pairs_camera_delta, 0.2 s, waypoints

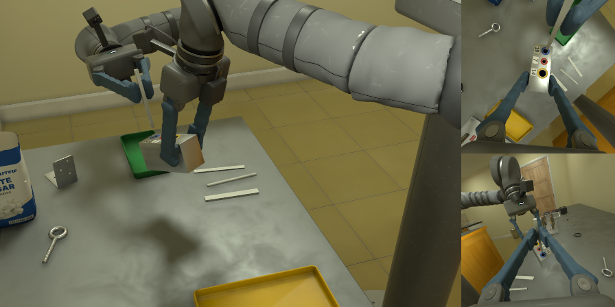R -147 -104 850, 45 43 -78, -88 35 -32, 4. L -77 -10 828, -20 73 66, 62 -42 66, 40. Camera 588, 0 -84 -55

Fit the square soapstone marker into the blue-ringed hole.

R: position x=+0 y=+2 z=+0 rotation rx=+0.0 ry=+0.2 rz=+0.0 grip=-4 | L: position x=+0 y=-1 z=-1 rotation rx=+0.2 ry=-0.1 rz=+0.2 grip=-10
